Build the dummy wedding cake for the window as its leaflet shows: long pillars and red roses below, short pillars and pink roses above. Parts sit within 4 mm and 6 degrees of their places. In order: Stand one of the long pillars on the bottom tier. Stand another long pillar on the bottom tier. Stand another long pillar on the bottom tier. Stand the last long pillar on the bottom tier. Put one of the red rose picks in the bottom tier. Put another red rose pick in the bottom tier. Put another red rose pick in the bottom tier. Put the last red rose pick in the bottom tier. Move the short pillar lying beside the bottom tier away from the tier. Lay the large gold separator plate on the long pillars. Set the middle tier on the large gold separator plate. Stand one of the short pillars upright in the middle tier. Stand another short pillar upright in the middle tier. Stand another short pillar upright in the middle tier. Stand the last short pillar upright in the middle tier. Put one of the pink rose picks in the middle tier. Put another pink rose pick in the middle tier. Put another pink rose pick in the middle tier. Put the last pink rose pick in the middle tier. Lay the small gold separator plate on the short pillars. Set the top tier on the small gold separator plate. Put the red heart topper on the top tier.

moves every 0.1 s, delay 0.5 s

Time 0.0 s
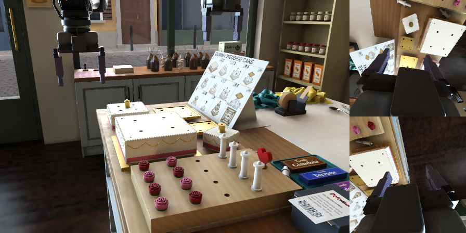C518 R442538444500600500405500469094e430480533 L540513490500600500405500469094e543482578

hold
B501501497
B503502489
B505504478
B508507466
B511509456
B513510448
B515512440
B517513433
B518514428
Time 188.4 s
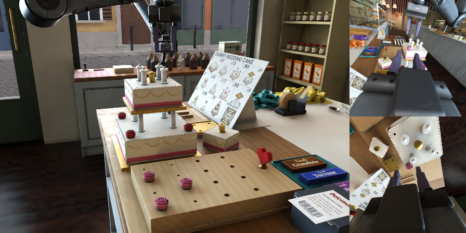C518 R495522482502600495400501492044e418487441 L496524545508496400400502492033e451465653

R496517448494495499500
R496516448494495499500
R496516448494496499500
R496517448495496499500
R496519449495495499500
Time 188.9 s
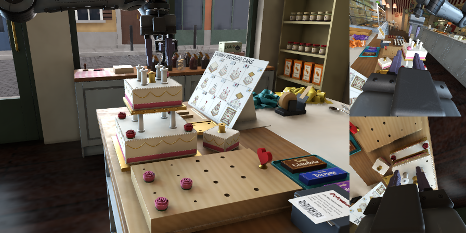C518 R492531453504599486401502483044e404485442 L496524545508496400400502492033e451465653

R496525453494496499500
R497533459495497499500
R497542470496497500500
R499548482
R499552492
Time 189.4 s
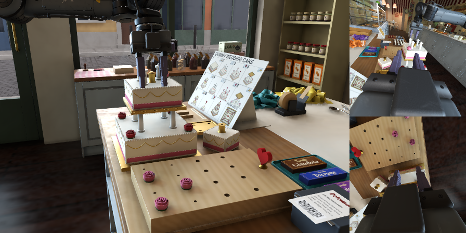C518 R490540425507597478403501474044e401489458 L496524545508496400400502492033e451465653

R500551499
R501542502
R502529501
R501515501500499499500
hold
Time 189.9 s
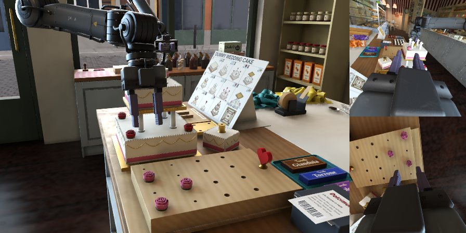C518 R488561407508596472405499470044e412492473 L496524545508496400400502492033e451466653

hold
hold
hold
R500509499
R500517498
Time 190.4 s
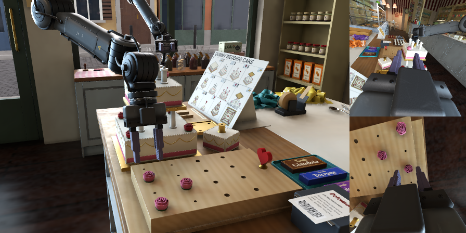C518 R488577408509596472405500469044e416493474 L496524545508496400400502492033e451465653

R501518498
R501517498
R500515498
R500511499
R501506500
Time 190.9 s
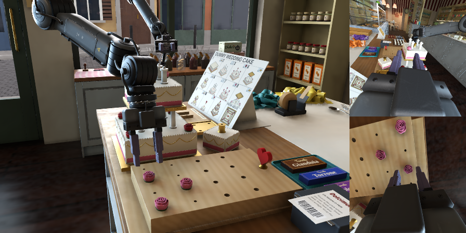C518 R488581407509596472405500469044e418493474 L496524545508496400400502492033e451466653

hold
hold
hold
R500500500500501500460
R500500500500501500460
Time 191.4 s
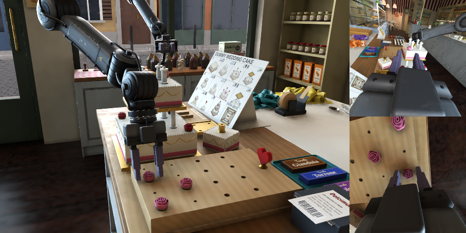C518 R488588407509596472405500469044e421493472 L496524545508496400400502492033e451465653

R500500501500500500460
hold
R500500500500500500467
R500500500
hold
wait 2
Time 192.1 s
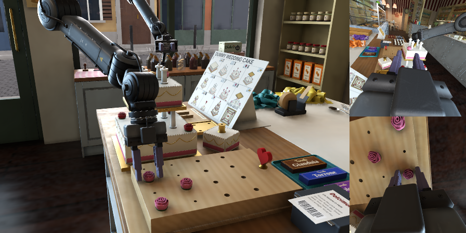C518 R488588407509596472405500469027e421493472 L496524545508496400400502492033e451465653

hold
R500485500
R500470500
R500459500
R500451500
R500447499
R500446499
R500445501
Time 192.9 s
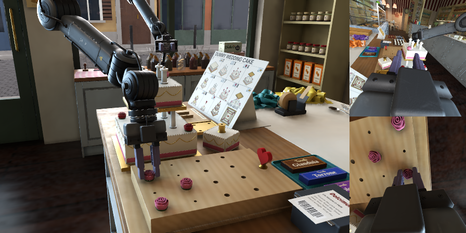C518 R488583407509596472405500469026e419493474 L496524545508496400400502492033e451465653

R499446505500499501500
R496450516500498501500
R493457527500497500500
R489468539500496500500
R488478547500496500500
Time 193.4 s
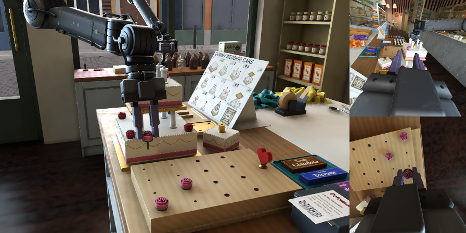C518 R488556407510595472405501469026e408491470 L496524545508496400400502492033e451465653

R487484551501495500500e476474451
R487487552501495500500e488472447
R486488554501495501500e504471441
R486488554501495501500
R486489554501495500500
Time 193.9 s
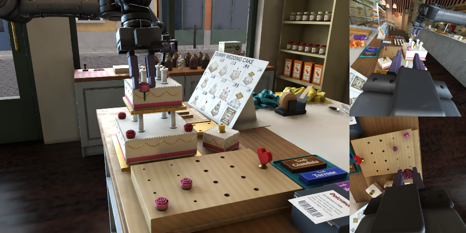C518 R485533421511595471407500464026e391482448 L496524545508496400400502492033e451465653

R485489553501495500500
R485489553501495501500
R485492553501495501500
R486504550501496501500
R488517543501496500500
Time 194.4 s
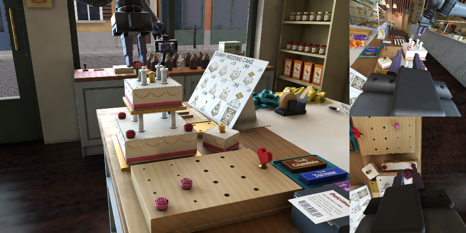C518 R477525450513595473410500456026e397466416 L496524545508496400400502492033e451466653

R492524528
R497525512
R499516503
hold
hold
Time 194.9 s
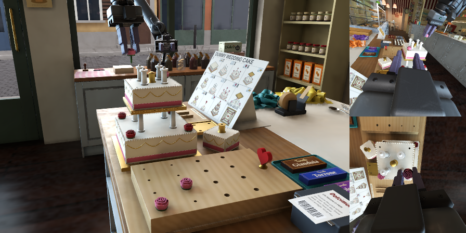C518 R470523478515595474415500448026e416471415 L496524545508496400400502492033e451466653

hold
R500501500
hold
hold
hold
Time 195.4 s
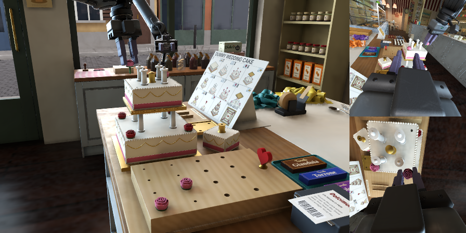C518 R468531483516596475415500447026e418473416 L496524545508496400400502492033e451466653

R500505500
R500511500
R500511501
R500509500
R500510500501499500500
R500512500
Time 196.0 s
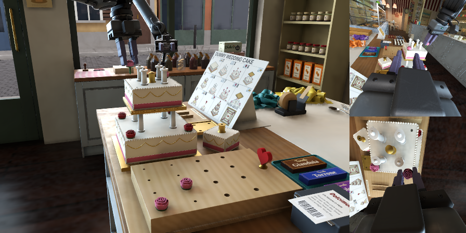C518 R468533483516595475415500447026e418473416 L496524545508496400400502492033e451466653

R500513499
R501512499
hold
R500502500
hold
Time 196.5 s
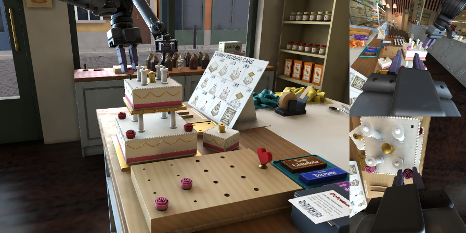C518 R468539483516596476416500446026e418473416 L496524545508496400400502492033e451466653

hold
R500501500500500500514
hold
hold
hold
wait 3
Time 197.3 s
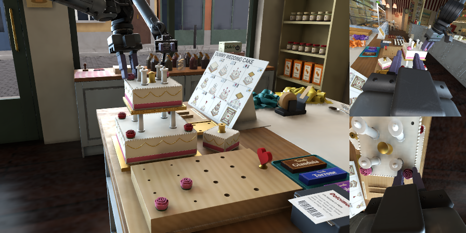C518 R468542483516596476416501446026e419473416 L496524545508496400400502492033e451466653

hold
R500487500500500500504
R500473502
R497464510
R495459517
R498455510500501500500
R504456495500503500500
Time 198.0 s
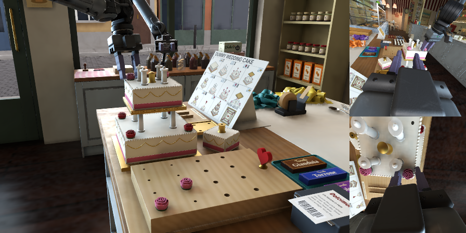C518 R468540483516596476416501446040e418473416 L496524545508496400400502492033e451466653

R511473477502506501500
R517495464503509501500
R519513459503510501500
R521524460503510500500
R521528461503510500500
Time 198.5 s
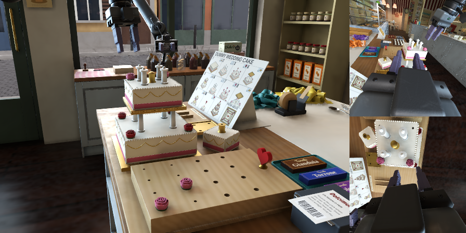C518 R468517486516596476415501448044e419475419 L496524545508496400400502492033e451466653

R521529460503510500500
R520529459503510500500
R520529459503510500500
R520529459502510500500
R520529459502510500500
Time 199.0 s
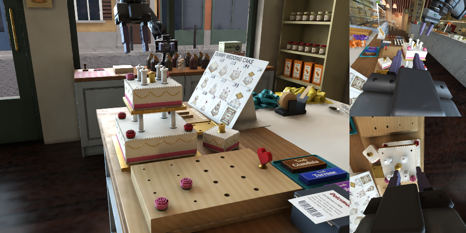C518 R478523466510598481407502464044e403473421 L496524545508496400400502492033e451466653

R520529459502509500500
R519530460503509501500
R519529460503510501500
R519529460502510501500
R519529460502510501500
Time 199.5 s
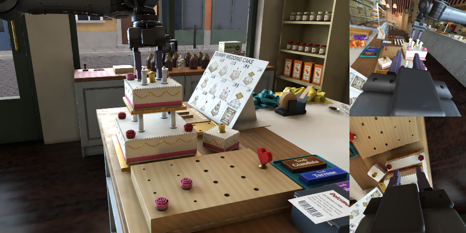C518 R489539444506599487402503482044e399487453 L496524545508496400400502492033e451466653

R519529460503510500500
R520529461503509500500
R519530462503509501500
R518531463503509501500
R517532467502509500500
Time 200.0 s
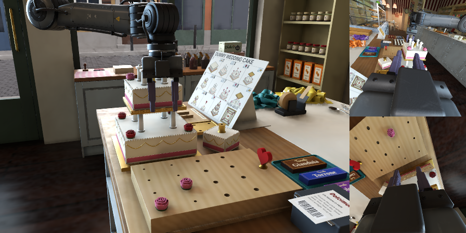C518 R499555422502600492400502501044e422493469 L496524545508496400400502492033e451466653

R512530478501506500500
R506524489501503500500
R502514496
hold
hold
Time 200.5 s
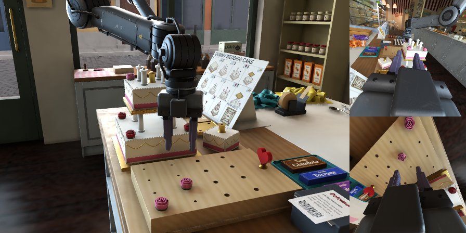C518 R509572402500600499402500518044e449489463 L496524545508496400400502492033e451466653

hold
hold
R500508500
R500516500
R500519499
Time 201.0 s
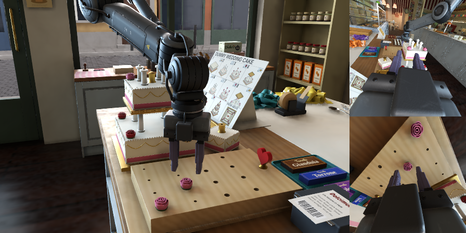C518 R510578399500600500402500521044e455487459 L496524545508496400400502492033e451466653

R500517499
R500514500
R500511500
R500506499
hold
hold
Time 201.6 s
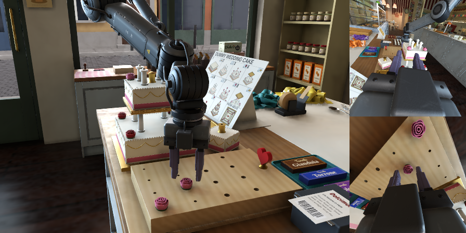C518 R510585399500600500402500521044e458485455 L496524545508496400400502492033e451466653

R500500501
R499500500500500500460
R500500500500500500460
R500500500500500500460
R500500500500500500460
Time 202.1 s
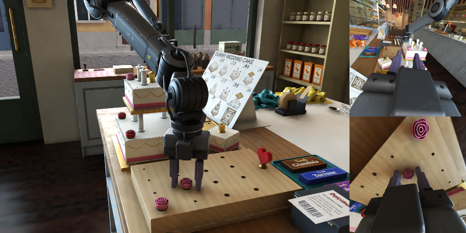C518 R510589399500600500402500521044e459484453 L496524545508496400400502492033e451466653

hold
hold
hold
hold
hold
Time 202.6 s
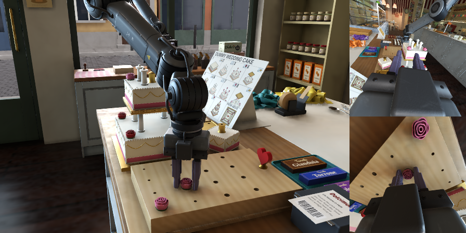C518 R510589399500600500402500521027e459484454 L496524545508496400400502492033e451466653

hold
R500486500
R500471502500499500500
R499464511500496500500
R498462522500492500500
R497463531500489501500
R496464536500487501500
R496465537501486500500
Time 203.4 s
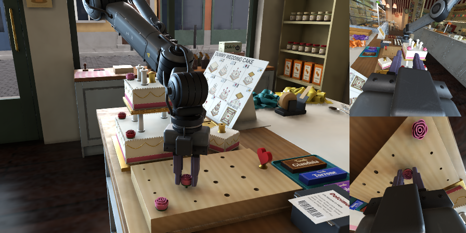C518 R510582399500600500402500520026e456486457 L496524545508496400400502492033e451466653

R496465538501486500500
R497465537501486501500
R497465537501486501500
R496465538501486501500
R495465539501486500500e476499490
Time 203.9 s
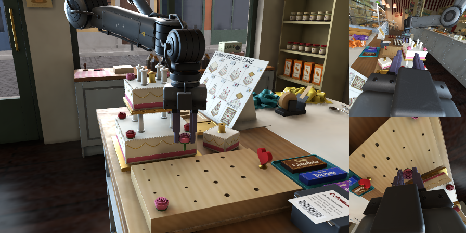C518 R509562416501600499400501500026e439492468 L496524545508496400400502492033e451466653

R496466537500486500500e481498490
R496465537500486501500
R496465538501486501500
R496469538501486500500
R496487536501488500500
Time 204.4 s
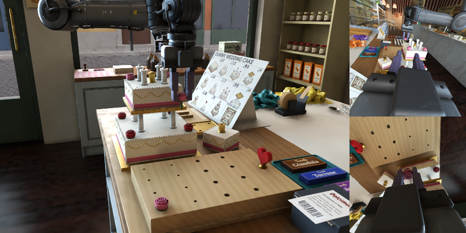C518 R507542436501600500404500473026e423493463 L496524545508496400400502492033e451465653

R495505532500490501500
R495514525
R495515517
R497510509
hold
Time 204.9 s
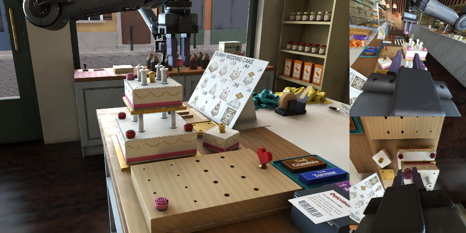C518 R505527457501600500413500450026e418492458 L496524545508496400400502492033e451465653

R500500500
hold
hold
R500506500501500500500
R501511500
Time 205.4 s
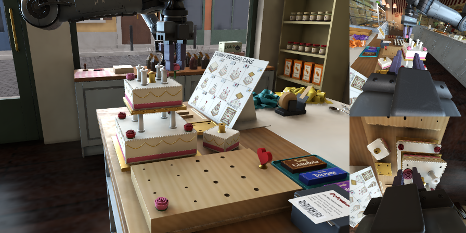C518 R504532465500600499416500446026e416492459 L496524545508496400400502492033e451465653

R501512500
R501510499
R500510500
R500511501500500499500
R500512501
R500512500
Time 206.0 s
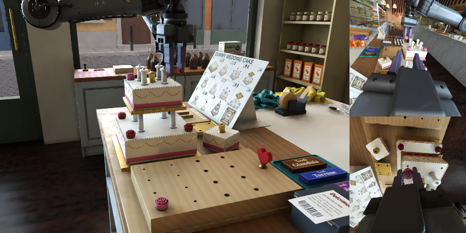C518 R504536465500600501416500446026e416492462 L496524545508496400400502492033e451465653

R500508500
hold
hold
R500501501500500500514
hold
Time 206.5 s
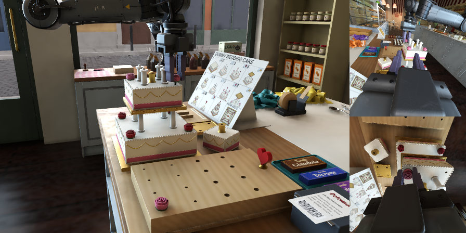C518 R504542465501600500416501446026e415492465 L496524545508496400400502492033e451465653

hold
hold
hold
hold
hold
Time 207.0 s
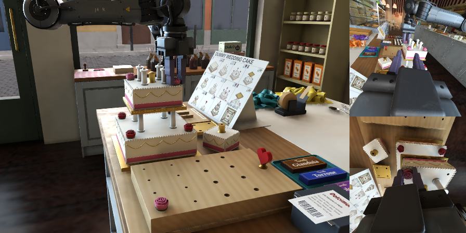C518 R504543465500600500416500446026e415492465 L496524545508496400400502492033e451465653

hold
R500487500500500500504
R500475496
R503476480
R504484464
R502501456
R497518453
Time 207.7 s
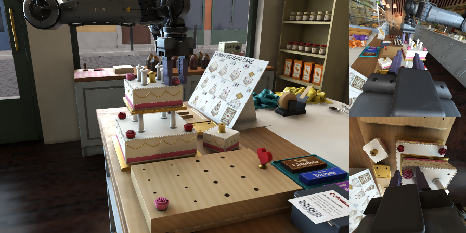C518 R504542465500600500416500446040e415492464 L496524545508496400400502492033e451465653

R495525452
R495526452
R495525452499499500500
R495525452
R496525451
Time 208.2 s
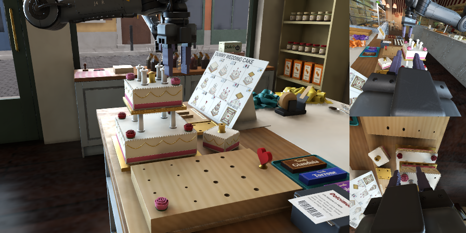C518 R505536449501600501416501446044e417492465 L496524545508496400400502492033e451465653

R496525451
R495525451
R495525452
R495525452
R496526452
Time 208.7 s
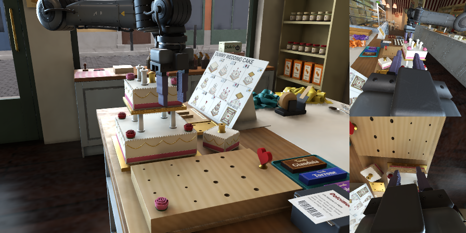C518 R502550423500600501416501446044e427493469 L496524545508496400400502492033e451465653

R496528453
R496530457
R497528470
R499522484
R500513493
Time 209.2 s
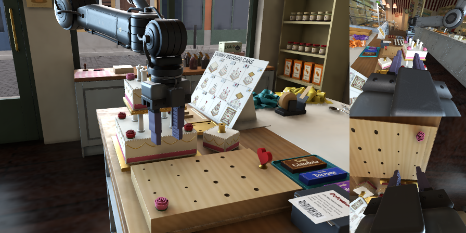C518 R499564396500600501416501446044e440491460 L496524545508496400400502492033e451465653

R500504498
R500500499
hold
hold
hold
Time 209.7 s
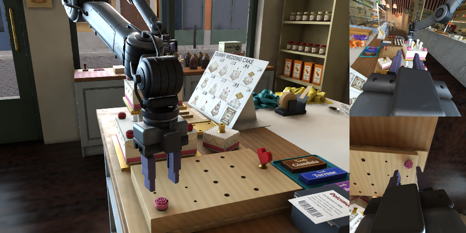C518 R497578380500600501416501445044e449486447 L496524545508496400400502492033e451465653

R500508500
R499516500
R499518500
R500517500
R501514500
R500511500
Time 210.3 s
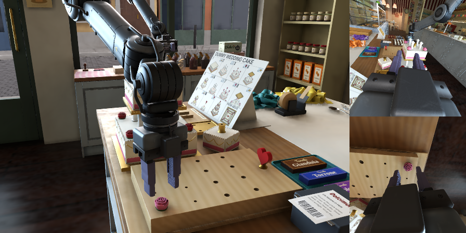C518 R497579380500600500416500445044e449486446 L496524545508496400400502492033e451465653

R500506499
hold
R500500500
hold
hold
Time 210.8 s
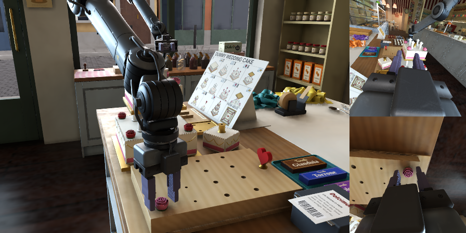C518 R497588380500600500416500445044e453482440 L496524545508496400400502492033e451465653

hold
R500500500500500500460
R500500500500500500460
R500500500500500500460
hold
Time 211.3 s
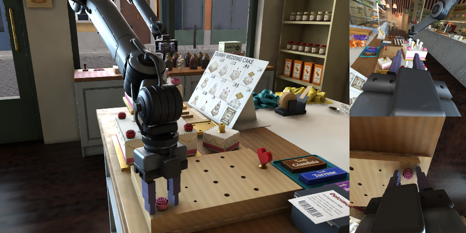C518 R497589380500600500416500445044e453482440 L496524545508496400400502492033e451465653

R500500500500500500460
R500500500500500500472
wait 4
R500485500
R500471502
R497466512500502501500
R494465524500505501500
R491466533500507500500
